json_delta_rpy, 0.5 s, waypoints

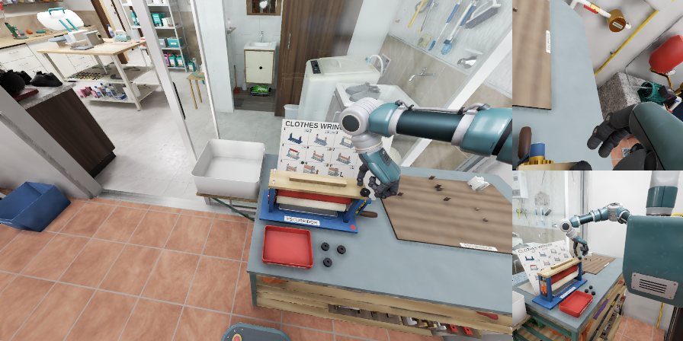R 508 -275 220, 0 0 -100, -55 -84 0, 36, tips 15 22 124, 24 73 126, 6 73 125, -10 40 66, -22 39 60. Base. Camera 135 8 633, 69 10 -72, 14 -99 0

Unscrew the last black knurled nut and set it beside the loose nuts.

{"arm": {"position": {"x": -0.7, "y": 0.9, "z": -21.2}, "rotation": {"roll": 0.1, "pitch": -0.4, "yaw": -1.5}, "thumb": {"thumb_x": 0.1, "thumb_y": 0.1, "thumb_z": 0.0}, "ring": {"ring_x": 0.0, "ring_y": 0.1, "ring_z": 0.0}, "little": {"little_x": 0.2, "little_y": 0.0, "little_z": 0.0}}, "base": {"forward": -0.1, "left": 0.0, "turn_left": 0.0}}
